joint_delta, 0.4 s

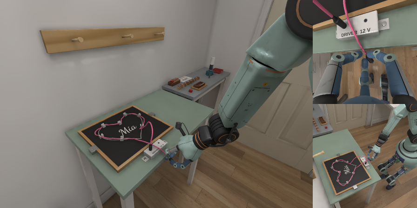R joints 21 12 142 116 31 -4, 390 -52 779, 55 23 -80, -46 -72 -52, 13, tips 0 -15 145, 12 7 145, -12 7 145. Torso joints 129. Base. Camera 171 307 1271, 56 -66 -50, -75 -66 3

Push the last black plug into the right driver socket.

R494512494518500486507t500498502i504502502m496502502 B500500500
